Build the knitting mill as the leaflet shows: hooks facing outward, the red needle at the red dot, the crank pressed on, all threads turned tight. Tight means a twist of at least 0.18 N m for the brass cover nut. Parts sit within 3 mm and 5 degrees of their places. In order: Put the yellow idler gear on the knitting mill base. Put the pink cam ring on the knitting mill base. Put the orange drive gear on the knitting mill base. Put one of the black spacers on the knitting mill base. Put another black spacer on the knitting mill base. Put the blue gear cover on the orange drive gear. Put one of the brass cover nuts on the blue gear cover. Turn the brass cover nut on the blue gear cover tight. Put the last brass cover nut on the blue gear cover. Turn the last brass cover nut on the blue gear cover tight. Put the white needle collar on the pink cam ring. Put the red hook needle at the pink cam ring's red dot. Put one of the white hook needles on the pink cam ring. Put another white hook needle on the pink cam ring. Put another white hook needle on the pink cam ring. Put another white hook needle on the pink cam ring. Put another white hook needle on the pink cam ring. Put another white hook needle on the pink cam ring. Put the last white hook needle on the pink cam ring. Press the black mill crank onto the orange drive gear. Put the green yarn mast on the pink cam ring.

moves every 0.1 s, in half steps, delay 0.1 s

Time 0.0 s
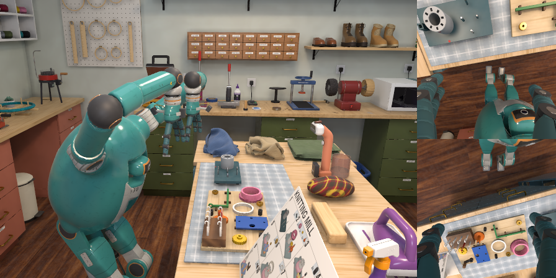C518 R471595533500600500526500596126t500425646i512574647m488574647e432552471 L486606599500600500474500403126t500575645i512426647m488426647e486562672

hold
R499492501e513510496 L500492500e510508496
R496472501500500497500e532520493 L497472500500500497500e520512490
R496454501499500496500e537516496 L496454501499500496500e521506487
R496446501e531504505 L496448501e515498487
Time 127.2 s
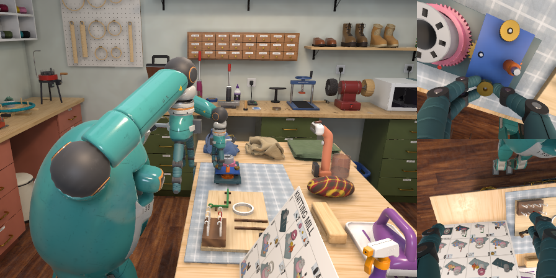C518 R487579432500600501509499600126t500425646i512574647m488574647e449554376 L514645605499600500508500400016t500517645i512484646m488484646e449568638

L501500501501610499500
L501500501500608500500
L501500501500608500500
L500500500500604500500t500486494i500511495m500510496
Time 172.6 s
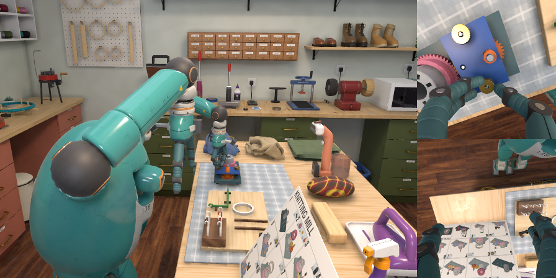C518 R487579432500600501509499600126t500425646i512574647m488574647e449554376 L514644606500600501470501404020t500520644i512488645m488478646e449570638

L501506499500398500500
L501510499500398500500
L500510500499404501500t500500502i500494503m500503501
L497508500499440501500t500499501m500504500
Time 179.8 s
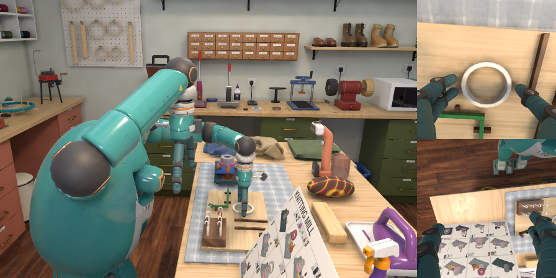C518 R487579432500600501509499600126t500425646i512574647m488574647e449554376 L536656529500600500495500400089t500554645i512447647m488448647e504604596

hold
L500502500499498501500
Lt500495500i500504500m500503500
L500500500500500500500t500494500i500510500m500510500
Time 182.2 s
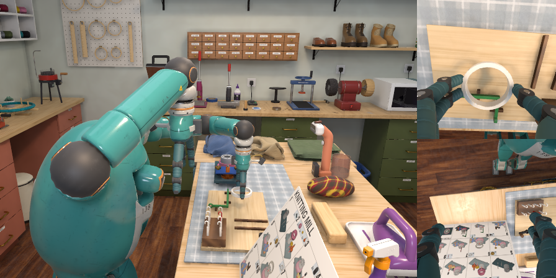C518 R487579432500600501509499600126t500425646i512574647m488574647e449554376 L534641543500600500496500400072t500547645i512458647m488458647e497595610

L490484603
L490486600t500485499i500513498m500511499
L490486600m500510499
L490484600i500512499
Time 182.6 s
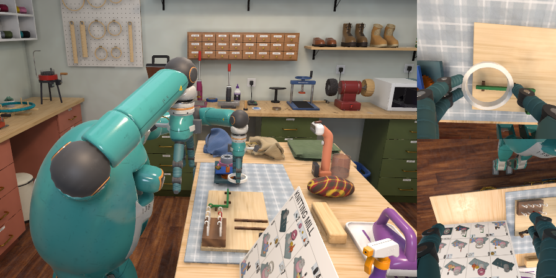C518 R487579432500600501509499600126t500425646i512574647m488574647e449554376 L532638566500600499496499400072t500547645i512458647m488458647e483589625

L490484603t500486499
L490486603
L490486600
L490486600
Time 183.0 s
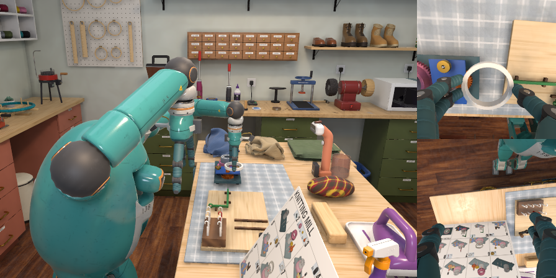C518 R487579432500600501509499600126t500425646i512574647m488574647e449554376 L529634589500600500496500400072t500547645i512458647m488458647e468582634

L492484602
L492486602
L490486600
L490492597501500499500
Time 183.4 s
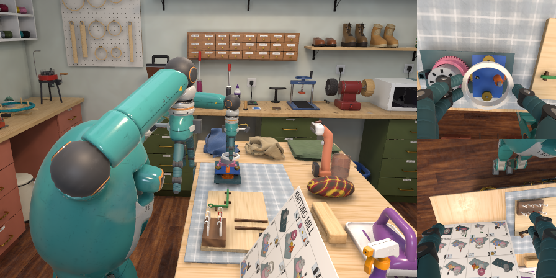C518 R487579432500600501509499600126t500425646i512574647m488574647e449554376 L527631612500600500496500400072t500547645i512458647m488458647e456574637

L493510582
L495530563
L498534534500500500500
L501528510
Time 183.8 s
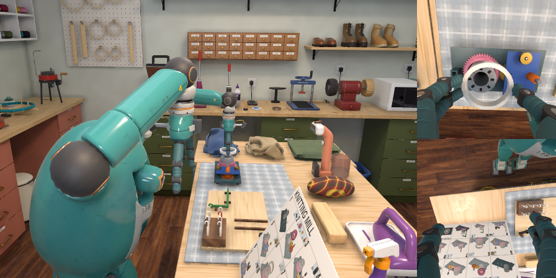C518 R487579432500600501509499600126t500425646i512574647m488574647e449554376 L525634628500600500496500400072t500547645i512458647m488458647e451571638

L500516500
hold
hold
L499506501
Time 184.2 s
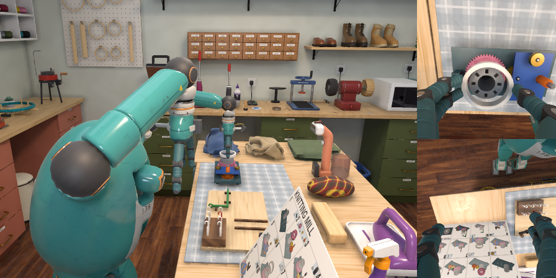C518 R487579432500600501509499600126t500425646i512574647m488574647e449554376 L526637629501600500496500400072t500547645i512458647m488458647e451571638

L497514503
L497518503500498503500
L500518500
L501524499500500500500
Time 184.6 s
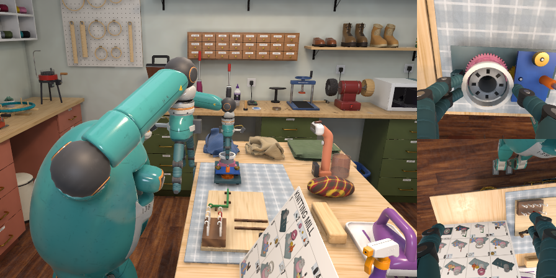C518 R487579432500600501509499600126t500425646i512574647m488574647e449554376 L525640629499600500497500400072t500547645i512458647m488458647e452573638

L500528500
L500522500
L500512500
L500506500
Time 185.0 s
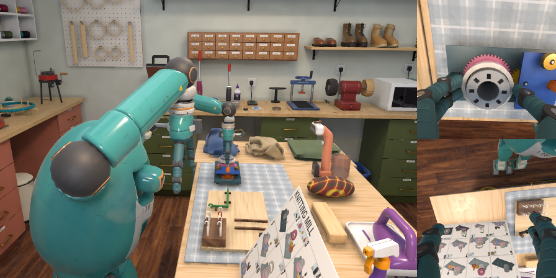C518 R487579432500600501509499600126t500425646i512574647m488574647e449554376 L525645629500600500496500400072t500547645i512458647m488458647e452574638

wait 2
Lt500493500i500506500m500505500
Lt500501500i500500501m500500501
Lt500501500i500498500m500498500
Lt500503500i500497500m500497500
Lt500503500i500496500m500496500
Lt500505500i500493500m500493500
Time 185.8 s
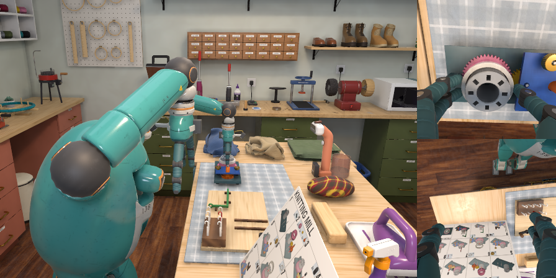C518 R487579432500600501509499600126t500425646i512574647m488574647e449554376 L525646629500600500496500400079t500551645i512455647m488455647e452574638

Lt500502500
hold
Lt500499500
hold
L500494500
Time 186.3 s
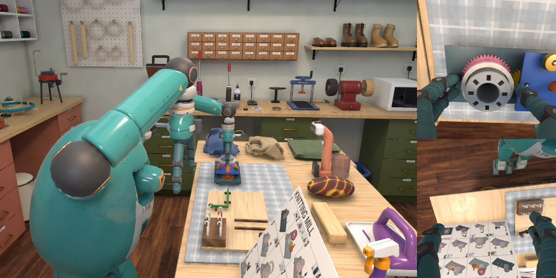C518 R487579432500600501509499600126t500425646i512574647m488574647e449554376 L525646629500600500496500400086t500552645i512449647m488449647e452574638

L500482500
L500460500
L500436497
L496436471t500491500i500507499m500507499
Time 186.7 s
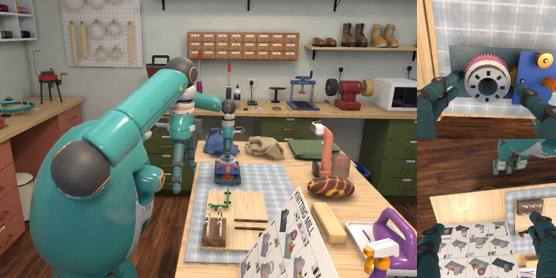C518 R487579432500600501509499600126t500425646i512574647m488574647e449554376 L525637629500600500496500400086t500552645i512449647m488449647e451572638

L491458433t500487500i500511499m500511499
L490482407500502500500i500511500m500511500
L490494396t500493500i500512500m500512500
L490498396i500512500m500512500e534516493
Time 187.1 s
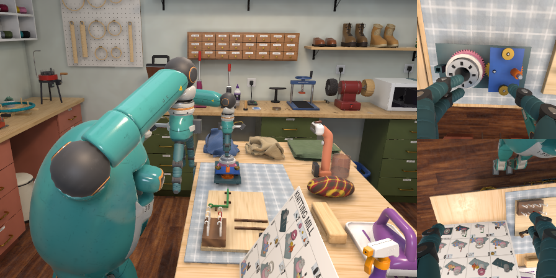C518 R487579432500600501509499600126t500425646i512574647m488574647e449554376 L523631610500600500495500400063t500540645i512460646m488461647e454572638

L489500395t500493500i500512500m500512500
L490500396500502500500t500489500i500512500m500512500
L489500397t500488500i500512500m500512500
L489500397t500488500i500512500m500512500
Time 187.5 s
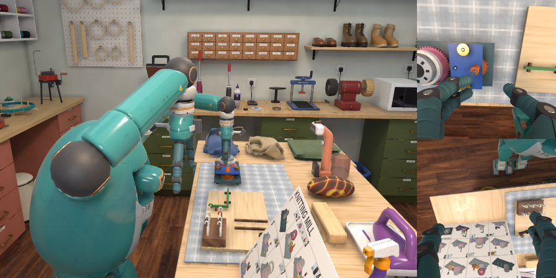C518 R487579432500600501509499600126t500425646i512574647m488574647e449554376 L521631587500600500495500400039t500531645i512474646m488475647e464578635

L489500397t500488500i500512500m500512500
L490500399499502501500t500488500i500512500m500511500
L492500398t500488500i500505500m500505500
L490500396t500495500i500505500m500505500
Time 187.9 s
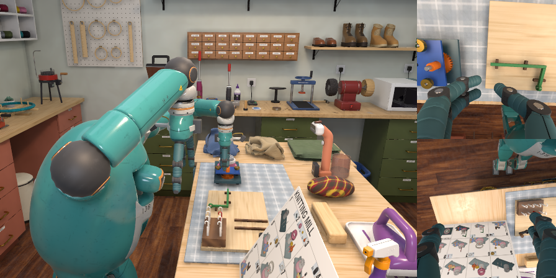C518 R487579432500600501509499600126t500425646i512574647m488574647e449554376 L519631564500600500494500400013t500517645i512487647m488487647e480586626

L490498396500502500500t500495500e576514435
L490500396t500494497i500506498m500506498e569492430
L490500396t500498500i500501500m500501500e564490424
L490498396t500493497i500506498m500506498e561496418
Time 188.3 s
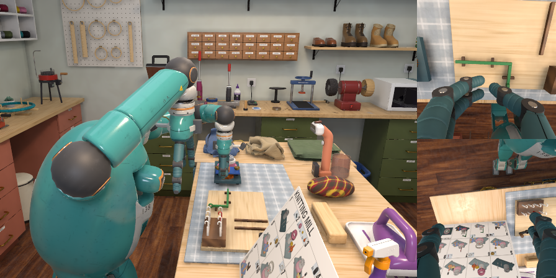C518 R487579432500600501509499600126t500425646i512574647m488574647e449554376 L517631541500600500493500400003t500511644i512491646m488491646e496586611

L489500397t500501502i500499501m500498501e556486415
L492500398500502500500e547482412
L492496398t500503502i500497501m500497501
L490498396
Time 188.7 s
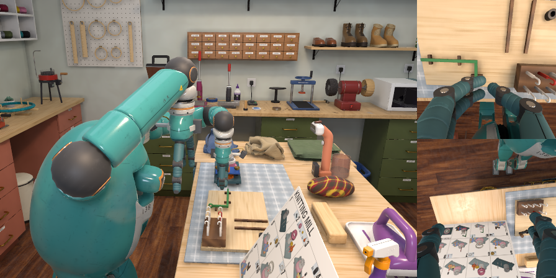C518 R487579432500600501509499600126t500425646i512574647m488574647e449554376 L515630518500600501492501400004t500511646i512490646m488490646e507584590

L490502396
L491502400497502500500
L491504412
L492510434
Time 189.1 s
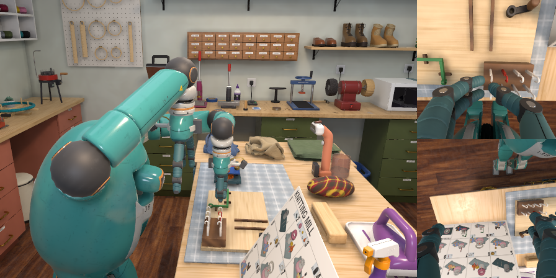C518 R487579432500600501509499600126t500425646i512574647m488574647e449554376 L513631496500600500491500400005t500511646i512489647m488489646e513584569

L496518466
L499520490
L500510500
hold
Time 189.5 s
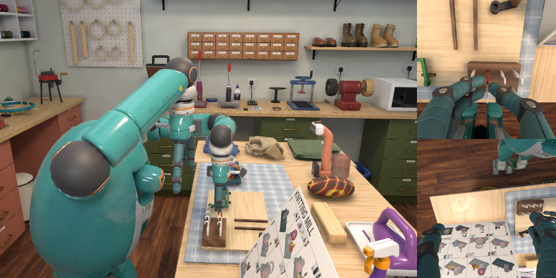C518 R487579432500600501509499600126t500425646i512574647m488574647e449554376 L512634491500600500491500400005t500511646i512489647m488489646e513586565

hold
hold
L503510497
L505522493500498500500
L503528495
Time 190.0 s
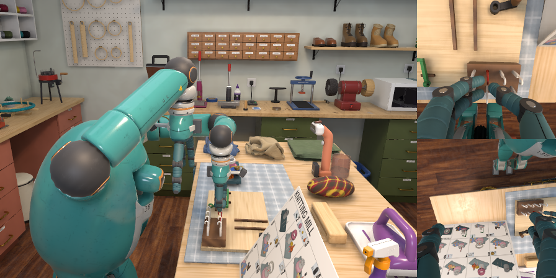C518 R487579432500600501509499600126t500425646i512574647m488574647e449554376 L513636491500600500491500400005t500511646i512489647m488489647e513587565

L501526499
L499516501
hold
L500500500
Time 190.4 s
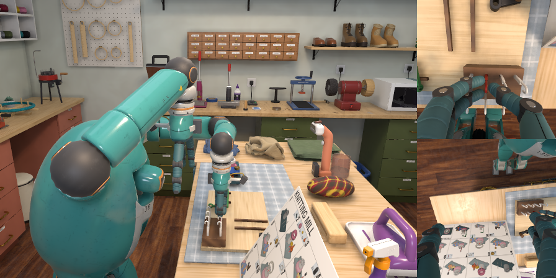C518 R487579432500600501509499600126t500425646i512574647m488574647e449554376 L513640490500600500492500400005t500511646i512489647m488489647e513589565

Lt500495500i500504500m500504500
Lt500494500i500505500m500505500
Li500505500
Lt500498499i500501499m500501499
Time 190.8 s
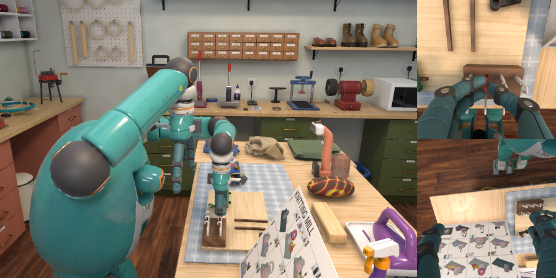C518 R487579432500600501509499600126t500425646i512574647m488574647e449554376 L513640490500600500492500400000t500508646i512492647m488492647e513589565

Lt500498498i500501499m500501499
hold
hold
hold
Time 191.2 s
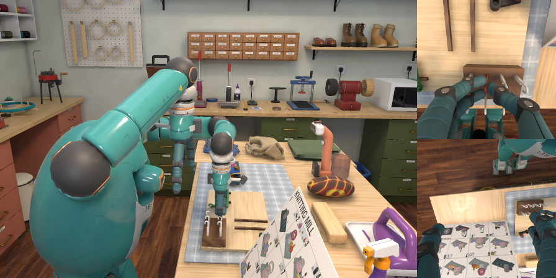C518 R487579432500600501509499600126t500425646i512574647m488574647e449554376 L513640490500600500492500400000t500508645i512492647m488492647e513589565

L500488500
L500472500
L500452500
L501436501
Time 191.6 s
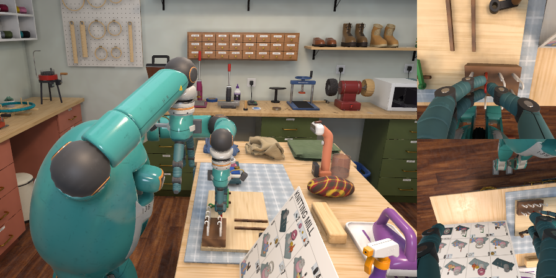C518 R487579432500600501509499600126t500425646i512574647m488574647e449554376 L513634490500600500492500400000t500508645i512492647m488492647e513586565

L501416504e494426503
L501408516e491418511
L500424548503500500500e485432543
L501448582e479448578
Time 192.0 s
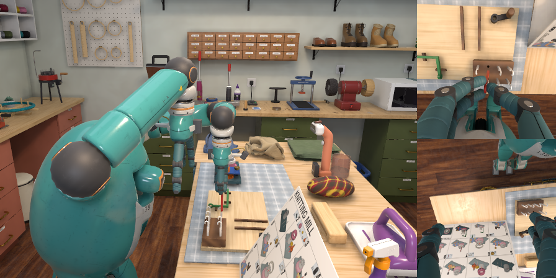C518 R487579432500600501509499600126t500425646i512574647m488574647e449554376 L513616495500600500492500400000t500508645i512492647m488492647e511571569

L504468601e475470595
L505482605
L505490605
L504496606503500500500
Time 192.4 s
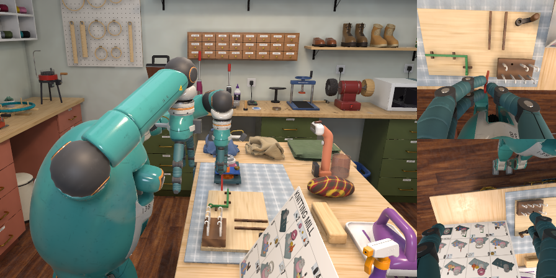C518 R487579432500600501509499600126t500425646i512574647m488574647e449554376 L514611518500600500492500400000t500508645i512492647m488492647e505567591

L504500606
L504500606
L504502606
L505502605
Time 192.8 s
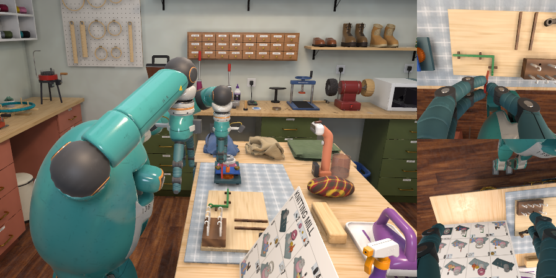C518 R487579432500600501509499600126t500425646i512574647m488574647e449554376 L515611542500600501492501400000t500508645i512492647m488492647e493569611

L505502605503500500500e426496577
L504502606
L504502606
L505502605
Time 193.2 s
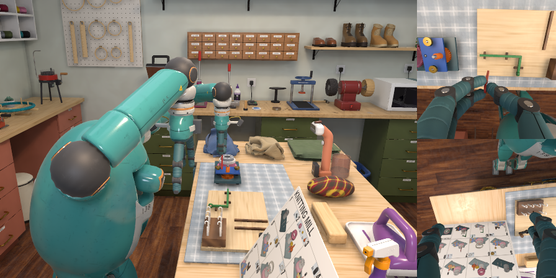C518 R487579432500600501509499600126t500425646i512574647m488574647e449554376 L516612566500600502492502400000t500508645i512492647m488492647e476569626

L505502605501498499500
L505502605
L505502605503500500500
L507502604
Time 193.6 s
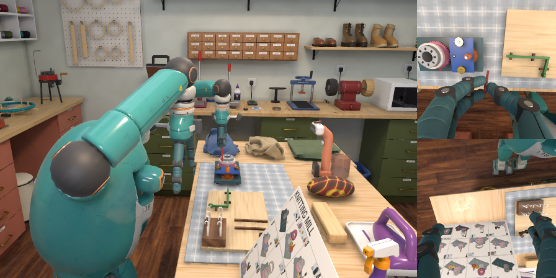C518 R487579432500600501509499600126t500425646i512574647m488574647e449554376 L517612590501600503493503400000t500508645i512492647m488492647e459567634

L507502604
L505502605501500499500
L505504605
L506508602
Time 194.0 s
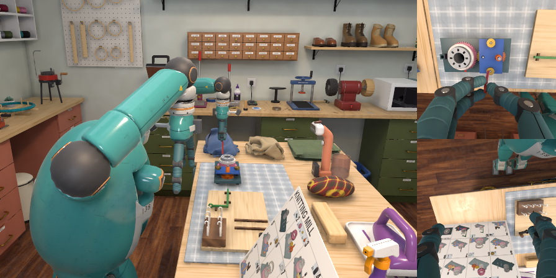C518 R487579432500600501509499600126t500425646i512574647m488574647e449554376 L518613613501600504493504400000t500508645i512492647m488492647e448564637

L505524587
L505538565
L502540536
L501530510
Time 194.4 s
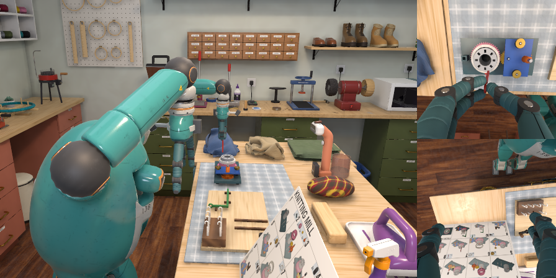C518 R487579432500600501509499600126t500425646i512574647m488574647e449554376 L519620628501600504493504400000t500508645i512492647m488492647e444564637

L500516500
hold
hold
L500506497506502500500
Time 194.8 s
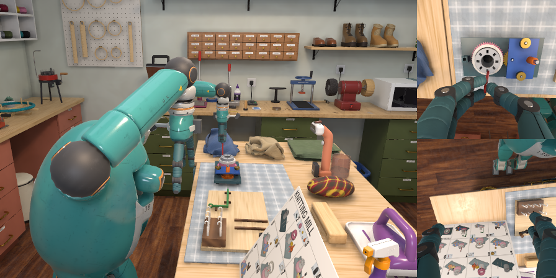C518 R487579432500600501509499600126t500425646i512574647m488574647e449554376 L519622628501600504493504400000t500508645i512492647m488492647e444564637

L502510496511506501500
L502512496508506500500
L501512499
L500514500
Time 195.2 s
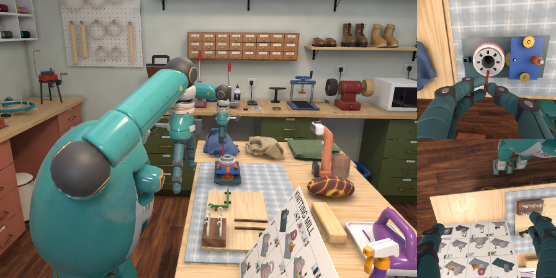C518 R487579432500600501509499600126t500425646i512574647m488574647e449554376 L519624628501600510489510401000t500508645i512492647m488492647e445564637

L499518501i500502499m500502499
L500524500
L500528500
L500522500
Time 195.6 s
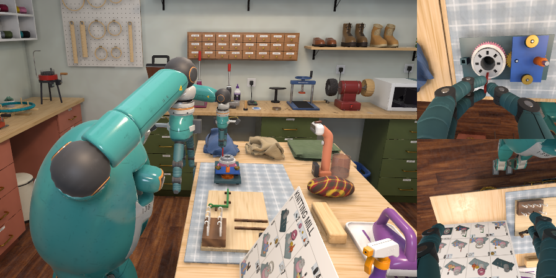C518 R487579432500600501509499600126t500425646i512574647m488574647e449554376 L519629628501600510489510401000t500508645i512492646m488492646e445565637

L500514500
hold
hold
hold
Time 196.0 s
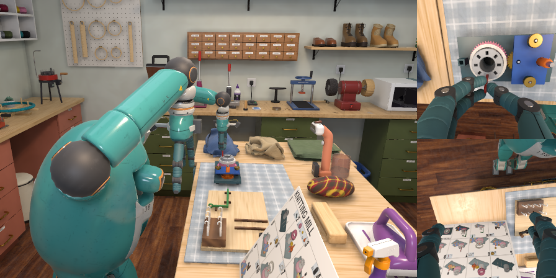C518 R487579432500600501509499600126t500425646i512574647m488574647e449554376 L519631628501600510489510401000t500508645i512492646m488492646e445565637

Lt500499500i500501500m500501500
Lt500499500i500501500m500501500
L500492500t500502500i500498500m500498500
L500480500
L499466487
L498454467
